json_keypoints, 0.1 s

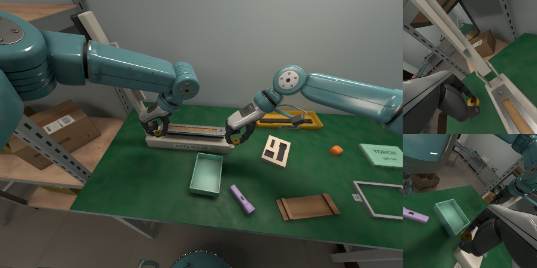R 476 -92 125, -1 0 -100, -17 99 0, 11, tips 16 28 124, 16 64 125, 7 45 64. L 498 170 124, 0 0 -100, 13 -99 0, 11, tips 15 -29 124, 15 -65 125, 7 -45 63. Base. Camera 157 4 513, 66 3 -75, 5 -100 0
{"right": {"points": [476.5, -92.2, 244.7, 478.5, -107.2, 124.6, 473.3, -76.4, 124.8], "thumb": [15.6, 28.2, 124.0], "index": [15.5, 64.1, 125.3], "middle": [6.5, 44.7, 63.6]}, "left": {"points": [498.4, 170.5, 244.0, 499.7, 154.8, 124.0, 495.8, 185.4, 123.9], "thumb": [15.1, -28.9, 124.2], "index": [15.3, -65.0, 125.5], "middle": [6.8, -44.5, 63.1]}, "base": [0.0, 0.0, 0.000]}

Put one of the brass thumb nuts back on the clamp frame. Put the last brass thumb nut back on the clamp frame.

{"right": {"points": [499.1, -79.1, 245.3, 502.2, -88.8, 125.3, 495.9, -69.8, 125.3], "thumb": [16.5, 40.8, 120.9], "index": [17.2, 52.0, 121.7], "middle": [6.5, 44.7, 63.5]}, "left": {"points": [516.9, 169.4, 245.7, 520.4, 159.6, 125.7, 514.6, 178.7, 125.6], "thumb": [16.2, -40.6, 120.8], "index": [17.3, -53.3, 121.9], "middle": [6.8, -44.6, 63.1]}}
